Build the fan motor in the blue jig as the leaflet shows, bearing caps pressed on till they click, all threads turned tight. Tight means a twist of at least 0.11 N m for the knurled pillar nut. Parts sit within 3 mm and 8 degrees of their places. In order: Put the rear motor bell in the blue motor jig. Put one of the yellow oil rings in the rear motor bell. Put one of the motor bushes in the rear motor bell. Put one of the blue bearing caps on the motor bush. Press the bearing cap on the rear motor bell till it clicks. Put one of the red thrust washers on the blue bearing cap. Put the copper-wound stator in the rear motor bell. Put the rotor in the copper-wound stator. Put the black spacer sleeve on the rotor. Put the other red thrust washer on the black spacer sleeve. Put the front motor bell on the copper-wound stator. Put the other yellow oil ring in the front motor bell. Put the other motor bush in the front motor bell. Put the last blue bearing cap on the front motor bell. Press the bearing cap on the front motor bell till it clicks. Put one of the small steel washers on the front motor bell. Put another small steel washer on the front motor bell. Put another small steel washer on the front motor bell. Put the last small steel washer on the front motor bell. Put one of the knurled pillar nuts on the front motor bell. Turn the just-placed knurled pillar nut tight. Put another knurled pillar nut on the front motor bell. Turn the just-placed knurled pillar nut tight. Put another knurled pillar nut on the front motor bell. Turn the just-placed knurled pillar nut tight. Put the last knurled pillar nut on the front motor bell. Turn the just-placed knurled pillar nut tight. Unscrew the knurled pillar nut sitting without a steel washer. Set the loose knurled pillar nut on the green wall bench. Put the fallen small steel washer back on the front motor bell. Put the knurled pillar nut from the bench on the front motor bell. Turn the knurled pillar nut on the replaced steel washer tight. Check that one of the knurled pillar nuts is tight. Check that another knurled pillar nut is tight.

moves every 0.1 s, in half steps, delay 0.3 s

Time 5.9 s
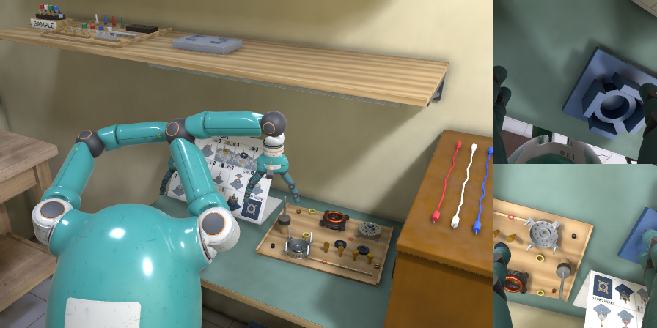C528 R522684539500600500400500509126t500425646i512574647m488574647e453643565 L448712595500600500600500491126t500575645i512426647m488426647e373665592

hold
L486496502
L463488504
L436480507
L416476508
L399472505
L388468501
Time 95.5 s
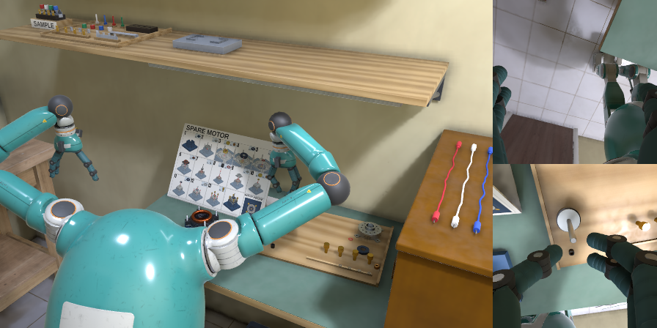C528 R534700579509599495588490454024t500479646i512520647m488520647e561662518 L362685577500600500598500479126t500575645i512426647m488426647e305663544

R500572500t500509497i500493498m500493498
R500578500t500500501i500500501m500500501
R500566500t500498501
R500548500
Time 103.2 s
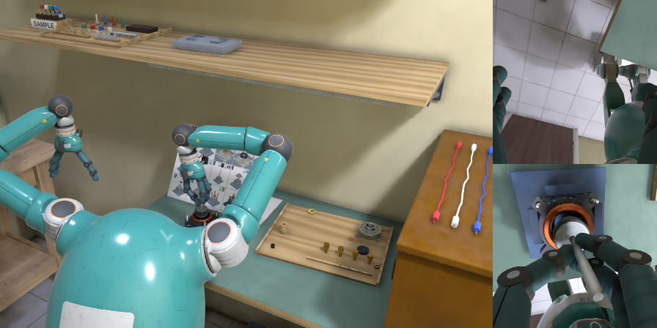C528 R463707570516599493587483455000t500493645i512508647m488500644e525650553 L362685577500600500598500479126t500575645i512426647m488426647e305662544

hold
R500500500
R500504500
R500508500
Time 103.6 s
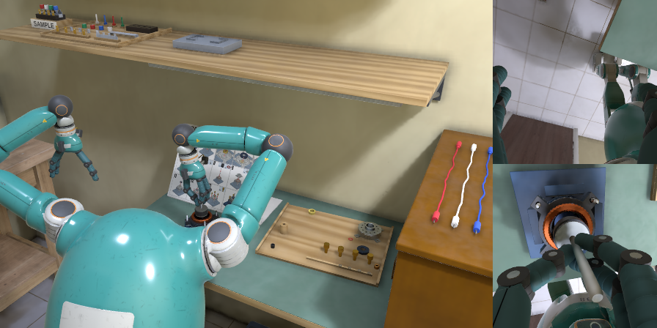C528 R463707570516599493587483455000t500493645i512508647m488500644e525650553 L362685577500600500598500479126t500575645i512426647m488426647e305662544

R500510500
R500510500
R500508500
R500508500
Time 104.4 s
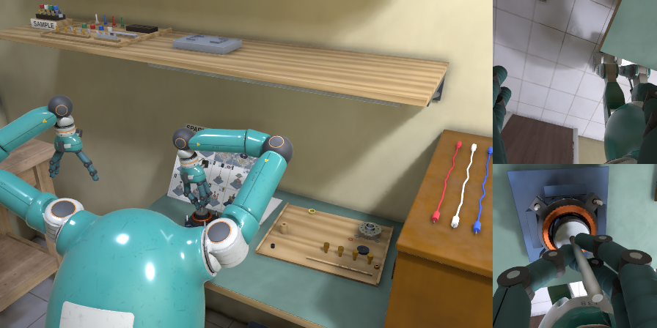C528 R463711570516599493587483455000t500493645i512508647m488500644e526652554 L362685577500600500598500479126t500575645i512426647m488426647e305662544

R500510500
R500510500
R500508500
R500508500
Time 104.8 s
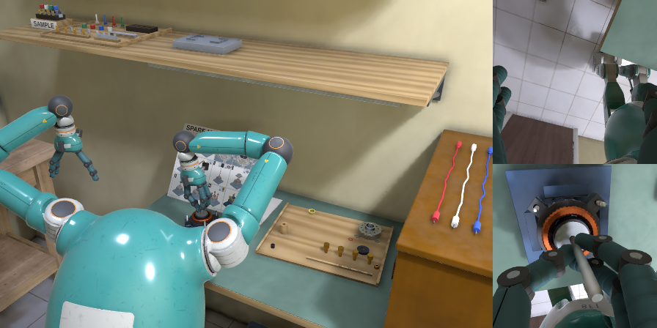C528 R463714570516599493587483455000t500493645i512508647m488500644e526653554 L362685577500600500598500479126t500575645i512426647m488426647e305662544

R500510500t500511495
R500508500t500506498i500491496m500497499
Rt500501500i500500501m500500501
R500500500t500499500i500501500m500502500
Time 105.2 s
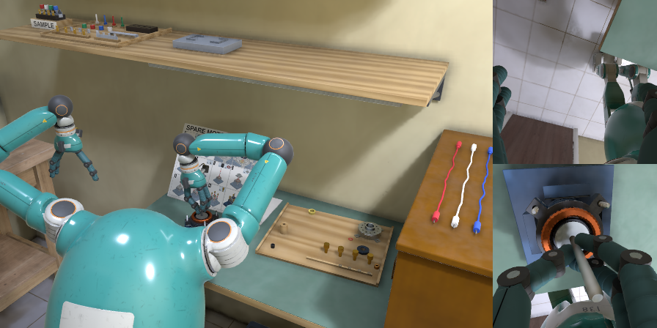C528 R463715570515599493587483455000t500493645i512508647m488500644e526654555 L362685577500600500598500479126t500575645i512426647m488426647e305662544

Rt500497499i500502499m500503499
Rt500496499i500503499m500504499
Rt500492500i500507499m500510501
Rt500490500i500509499m500514502
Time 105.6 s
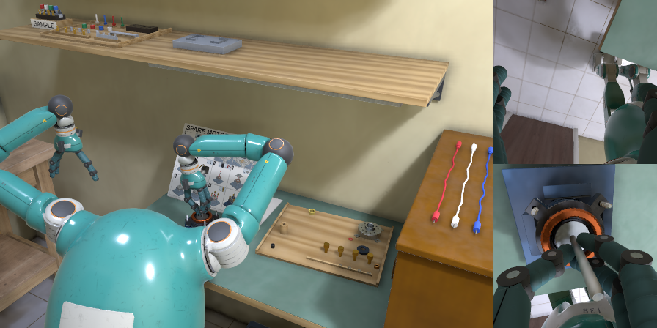C528 R463716570516599493587483455000t500491645i512510648m488502644e526654555 L362685577500600500598500479126t500575645i512426647m488426647e305662544

Rm500512502
Rt500496500i500503500m500508501
R500496500
R500474500
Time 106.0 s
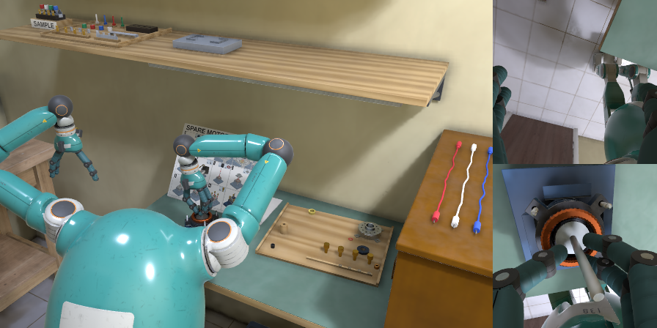C528 R463716570516599493587483455018t500481645i512518646m488515646e526654555 L362685577500600500598500479126t500575645i512426647m488426647e305662544

R501446499t500498500i500502500m500503500
R507422499500502500500
R521410500501506501500
R558428502501514504500
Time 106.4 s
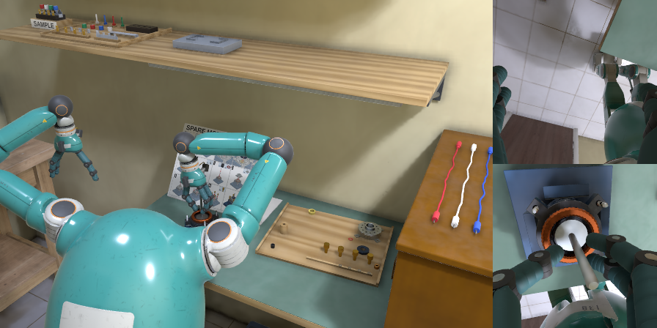C528 R464708570516599493587483454024t500479645i512520647m488519646e526652554 L362685577500600500598500479126t500575645i512426647m488426647e305662544

R595462504501522504500e574496442
R612500500501526504500e589514435
R614530493504526504500e591530430
R610550488504526504500e587540426
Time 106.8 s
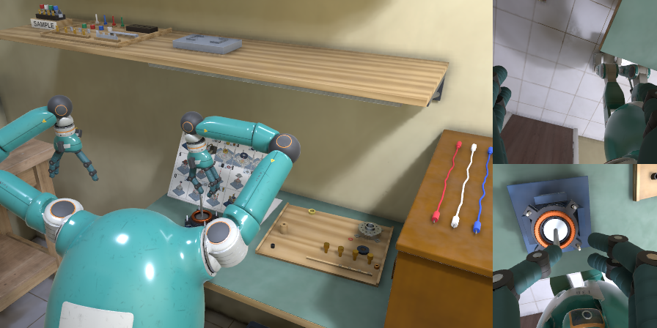C528 R478696571512599493581486444026t500478645i512521647m488521646e535648545 L362685577500600500598500479126t500575645i512426647m488426647e305663544

R606560484503526503500e579540420
R599566479503524503500
R594574473503524503500
R585578470503522503500
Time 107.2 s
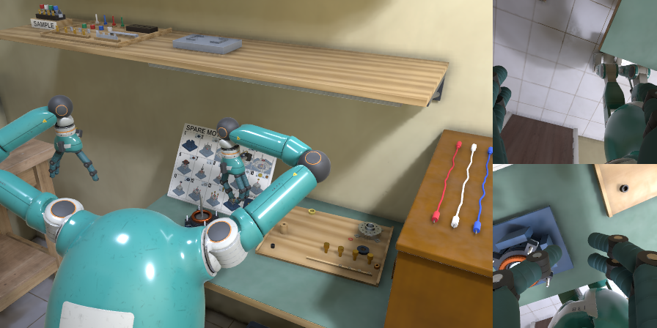C528 R501707568507600493569490429026t500478645i512521647m488521646e554656529 L362685577500600500598500479126t500575645i512426647m488426647e305662544

R574578472504518502500
R561576475504516502500
R545566481503512500500
R529554488501508501500
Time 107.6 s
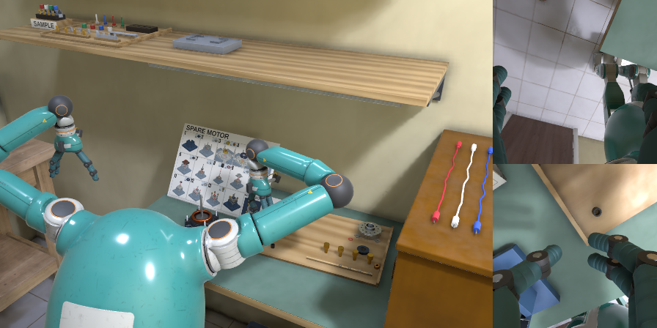C528 R517722562504600495559493419026t500478645i512521647m488521646e565664510 L362685577500600500598500479126t500575645i512426647m488426647e305662544

R515544492
R506526498
hold
hold
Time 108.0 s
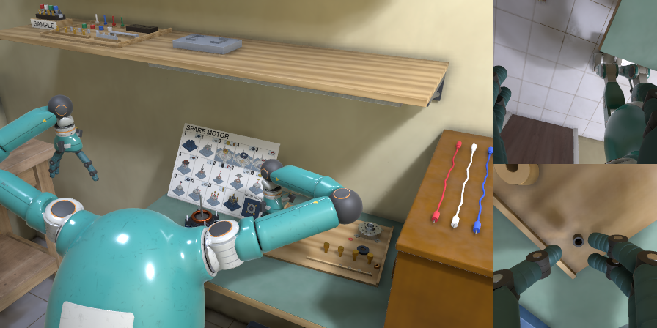C528 R524734559502600496554495416026t500478645i512521647m488521646e567667503 L362685577500600500598500479126t500575645i512426647m488426647e305662544

hold
R499500499
R495502497
R495506497
R496508496
R497510497
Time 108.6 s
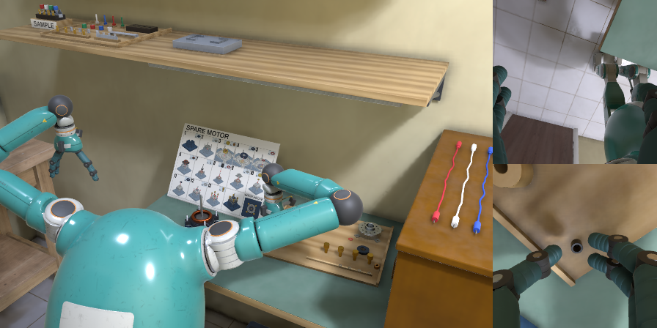C528 R524735559502600496553495416026t500478645i512521647m488521646e567668503 L362685577500600500598500479126t500575645i512426647m488426647e305662544

R499510499
R500510500
R501510501
R501512501
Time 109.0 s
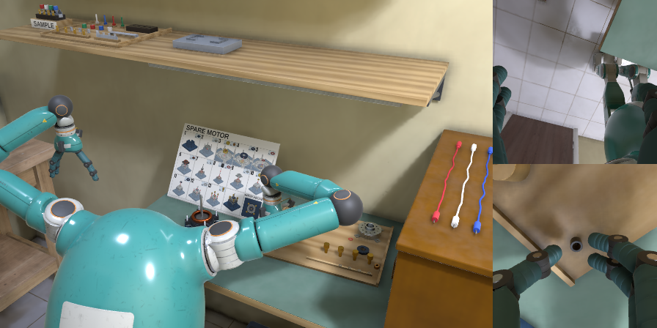C528 R523737558502600496554495416026t500478645i512521647m488521646e568668503 L362685577500600500598500479126t500575645i512426647m488426647e305662544

R500512500
R500510500
R500510500
R500500500t500499501
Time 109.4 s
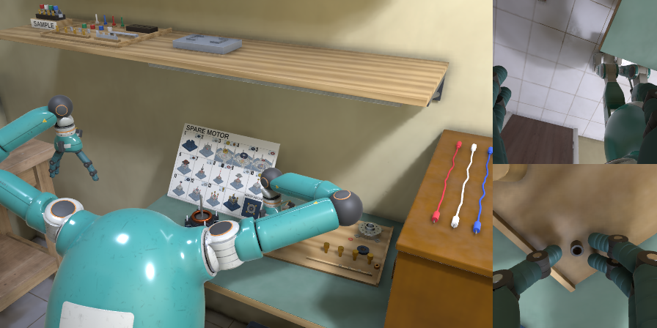C528 R523740558502600496554495416026t500478645i512521647m488521646e568669504 L362685577500600500598500479126t500575645i512426647m488426647e305662544

hold
Rt500498501
hold
hold
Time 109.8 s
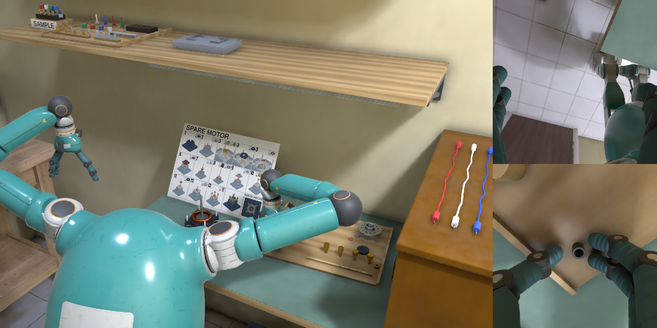C528 R523740558502600496554495416026t500478645i512521647m488521646e568669504 L362685577500600500598500479126t500575645i512426647m488426647e305662544

hold
Rt500504500i500495500m500496500
hold
Rt500505500i500495500m500496500
Rt500505500i500495500m500496500
Rt500505500i500495500m500496500
Rt500505500i500495500m500496500
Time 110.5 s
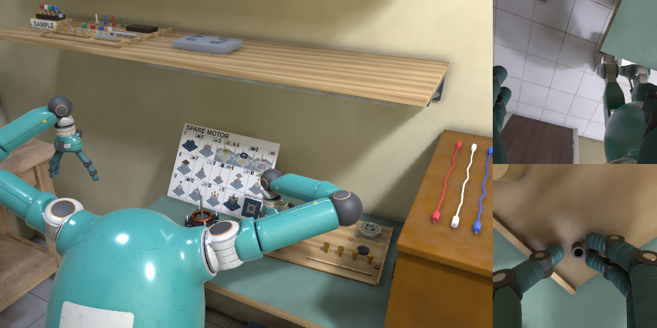C528 R523740559502600496554495416018t500482645i512517647m488517646e568669504 L362685577500600500598500479126t500575645i512426647m488426647e305662544

Rt500505500i500495500m500496500
Rt500505500i500495500m500496500
Rt500505500i500494500m500496500
Rt500501499i500498499m500499500
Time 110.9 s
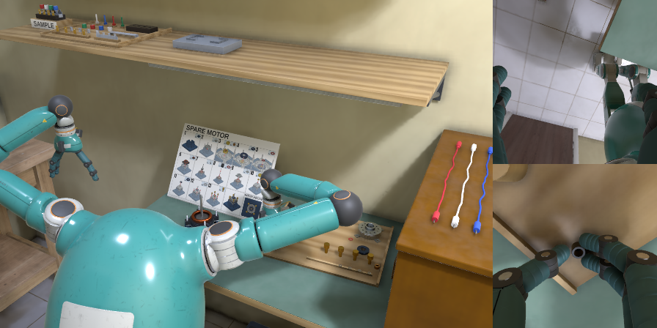C528 R523740559502600496554495416007t500488645i512511647m488512646e568669504 L362685577500600500598500479126t500575645i512426647m488426647e305662544

Rt500504498i500496498m500497499
Rt500506497i500495497m500496498
Rt500504498i500497498m500497498
Rt500505498i500497499m500497499
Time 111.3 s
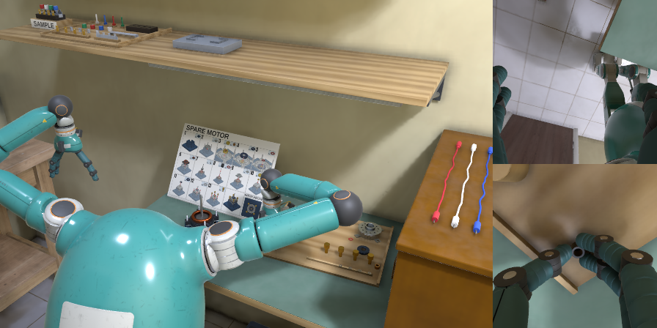C528 R523740558502600496554495416005t500489645i512509647m488512647e568669504 L362685577500600500598500479126t500575645i512426647m488426647e305662544

hold
hold
R493478501
R484454506500496500500
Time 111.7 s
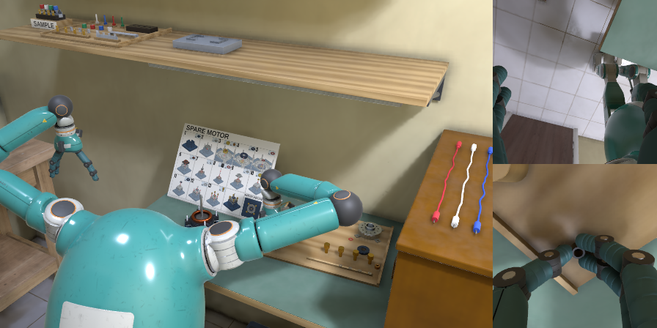C528 R523740558502600496554495416004t500490645i512509647m488511646e568669504 L362685577500600500598500479126t500575645i512426647m488426647e305662544

R467440514500490500500
R446434521500486500500
R430430527500482500500
R419428529500480500500
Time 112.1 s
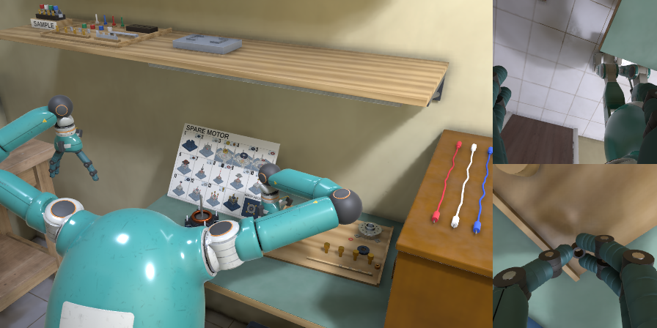C528 R518730560502600496558495418004t500490645i512509647m488511647e567667506 L362685577500600500598500479126t500575645i512426647m488426647e305662544

R412428527500478500500e455466582
R408430526500476500500
R402432522500476500500
R402436520500476500500
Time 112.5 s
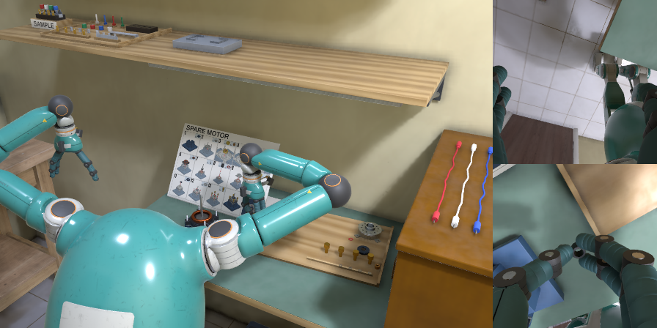C528 R503716566503600496568495427004t500490645i512509647m488511647e560662522 L362685577500600500598500479126t500575645i512426647m488426647e305662544

R407444516500476500500
R407448513500478500500e430464557
R417458509499480501500e433468546
R430468506501482501500e443476535
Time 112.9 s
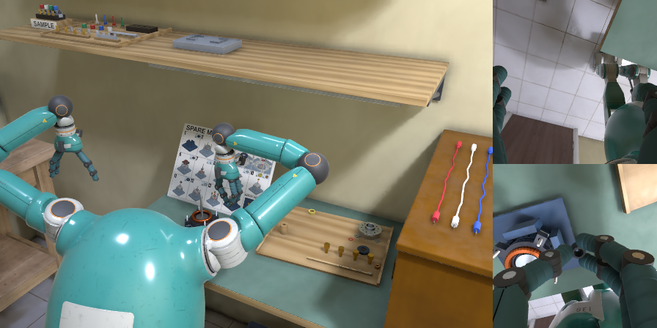C528 R480701570505600497581495442004t500490645i512509647m488511647e546655539 L362685577500600500598500479126t500575645i512426647m488426647e305662544

R446484502501486501500e457488527
R459496502500490500500e468494521
R477502501
hold
